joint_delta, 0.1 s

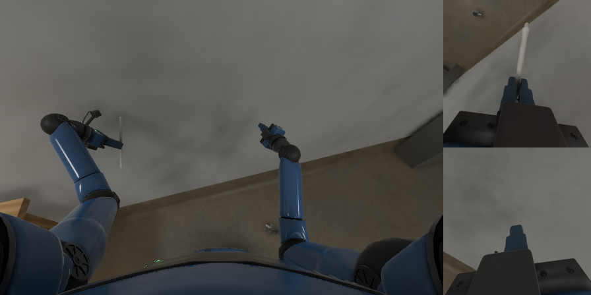R joints 5 4 105 29 -43 -85, 654 -187 1098, 91 26 -33, 42 -46 78, 0. L joints 38 34 80 32 -113 121, 562 454 1080, 26 -42 -87, 58 79 -21, 9. Torso joints 801. Base. Head 0 55. Camera 103 1 1716, 57 0 -82, 0 -100 0

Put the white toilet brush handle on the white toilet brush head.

R500500500500500500500 L500500500500500500491 B506497503 E499500
